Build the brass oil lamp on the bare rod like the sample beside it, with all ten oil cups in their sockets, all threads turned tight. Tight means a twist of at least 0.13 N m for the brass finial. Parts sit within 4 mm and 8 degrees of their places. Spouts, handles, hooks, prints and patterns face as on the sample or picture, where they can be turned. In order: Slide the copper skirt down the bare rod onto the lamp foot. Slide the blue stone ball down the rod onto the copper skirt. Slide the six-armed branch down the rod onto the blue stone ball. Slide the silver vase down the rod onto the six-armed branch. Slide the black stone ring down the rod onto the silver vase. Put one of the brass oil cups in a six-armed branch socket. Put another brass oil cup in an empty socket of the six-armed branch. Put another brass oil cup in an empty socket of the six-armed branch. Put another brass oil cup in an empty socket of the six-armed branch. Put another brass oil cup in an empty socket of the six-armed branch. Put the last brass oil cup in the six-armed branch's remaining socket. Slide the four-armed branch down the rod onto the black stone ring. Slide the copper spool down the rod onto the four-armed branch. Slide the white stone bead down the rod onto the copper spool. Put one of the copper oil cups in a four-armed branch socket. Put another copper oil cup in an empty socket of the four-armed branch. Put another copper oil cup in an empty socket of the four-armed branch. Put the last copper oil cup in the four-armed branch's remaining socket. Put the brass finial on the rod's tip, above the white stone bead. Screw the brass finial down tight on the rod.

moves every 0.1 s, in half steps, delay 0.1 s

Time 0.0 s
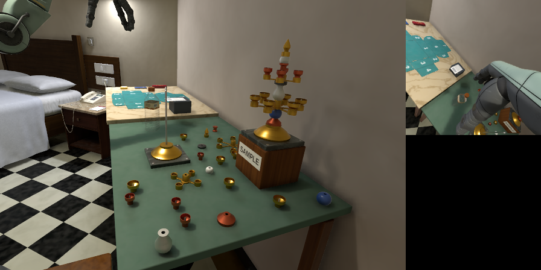C522 R414487482500600500577500564115t519487648i527625649m505626650r484626645e365499418

hold
R500506493
R501518483503500501500
R503536466505498504500
R506552448506498506500
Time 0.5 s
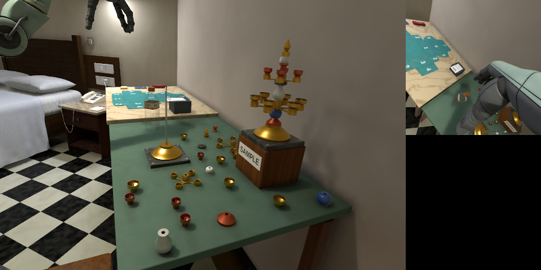C522 R414491478499600502576500564115t519487648i527625649m505626650r484626645e365504414

R509564437507498508500
R509570429510498508500
R508574428510498508500
R508574428507498508500
